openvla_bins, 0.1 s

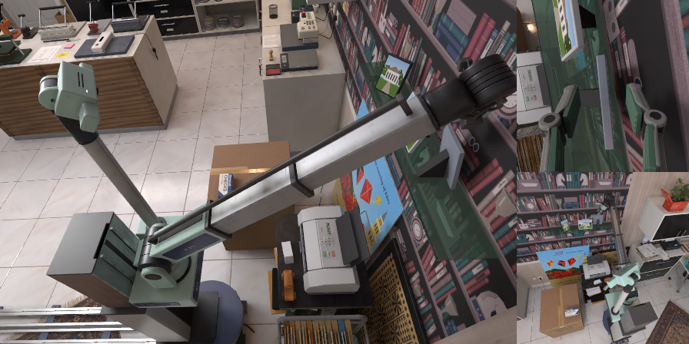R 491 -126 726, 37 15 92, 93 -10 -36, 46. Base. Camera 2116, -10 -62 -77

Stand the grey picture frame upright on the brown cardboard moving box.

132 134 135 128 127 127 122 128 128 128
